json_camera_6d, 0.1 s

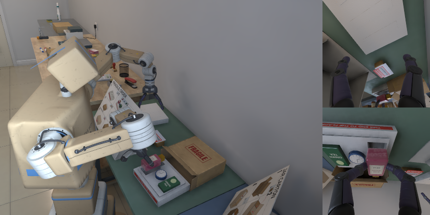R -60 246 1103, 35 63 69, -57 -44 70, 41, tips 0 -28 145, 0 30 146. L -66 1 1488, 2 95 32, 100 -1 -4, 126, tips 0 75 146, 0 -74 147. Base. Camera 1684, 5 -87 -50
{"right": {"position": [-0.060, 0.246, 1.103], "rotation": [-0.744, 0.636, -0.205, -0.567, -0.439, 0.697], "gripper": 0.041, "thumb": [0.000, -0.028, 0.145], "index": [0.000, 0.030, 0.146]}, "left": {"position": [-0.066, 0.001, 1.488], "rotation": [0.034, -0.324, 0.946, 0.999, -0.007, -0.038], "gripper": 0.126, "thumb": [0.000, 0.075, 0.146], "index": [0.000, -0.074, 0.147]}, "base": [0.000, 0.000, 0.000]}

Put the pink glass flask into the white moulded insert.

{"right": {"position": [-0.062, 0.252, 1.107], "rotation": [-0.747, 0.634, -0.199, -0.564, -0.445, 0.696], "gripper": 0.026, "thumb": [0.000, 0.003, 0.132], "index": [0.000, -0.017, 0.123]}, "left": {"position": [-0.068, 0.003, 1.540], "rotation": [-0.177, -0.294, 0.939, 0.983, -0.088, 0.158], "gripper": 0.126, "thumb": [0.000, 0.075, 0.146], "index": [0.000, -0.074, 0.147]}, "base": [0.000, 0.000, 0.000]}
